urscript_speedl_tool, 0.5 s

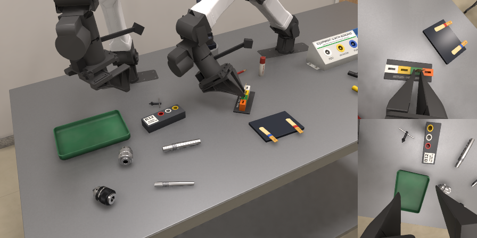R -181 412 692, 4 100 5, 75 0 -66, 75. L 153 520 784, 53 81 -27, -39 -5 -92, 11. Camera 566, -4 61 79, 100 6 0

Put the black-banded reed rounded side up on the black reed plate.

speedl(in_tool([0.000, 0.000, 0.000, 0.00, 0.00, 0.00]), a=5) # right
rq_move(0) # right
speedl(in_tool([0.021, 0.001, -0.028, -0.01, 0.00, 0.00]), a=5) # left
rq_move(220) # left
